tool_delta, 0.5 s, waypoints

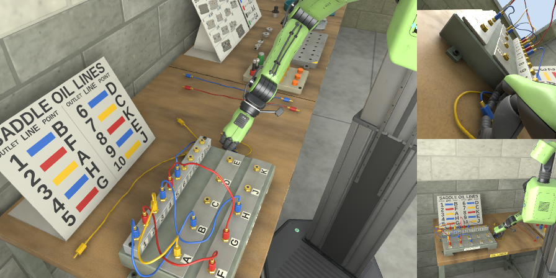R 86 709 770, -27 95 15, -50 -1 -87, 3, tips 18 33 106, 18 59 107, 7 44 67, -10 41 59. Base. Camera 706, 2 65 76, 100 -3 0

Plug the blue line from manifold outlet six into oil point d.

R499502501477469452497t498501500i500497500m500500500r500500501 B500500499
